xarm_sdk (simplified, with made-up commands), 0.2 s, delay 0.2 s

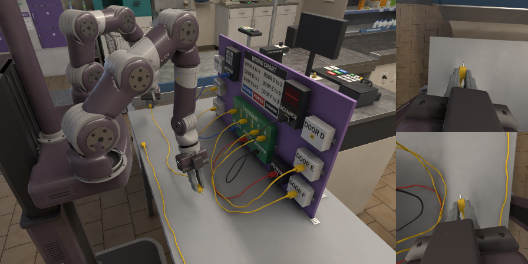R 334 -170 917, 8 -31 -95, -99 -15 -4, 16. L 313 451 925, 0 44 -90, 99 -13 -7, 16. Base. Camera 109 -747 1537, 31 78 -55, 93 -37 0
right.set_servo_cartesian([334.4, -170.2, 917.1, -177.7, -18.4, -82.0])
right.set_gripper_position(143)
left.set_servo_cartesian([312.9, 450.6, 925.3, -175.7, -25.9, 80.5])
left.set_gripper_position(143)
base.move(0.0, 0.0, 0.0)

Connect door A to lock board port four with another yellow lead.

right.set_servo_cartesian([374.4, -137.5, 953.7, -171.0, -10.4, -69.4])
right.set_gripper_position(4)
left.set_servo_cartesian([357.5, 431.5, 988.9, -169.7, -24.5, 62.2])
left.set_gripper_position(2)
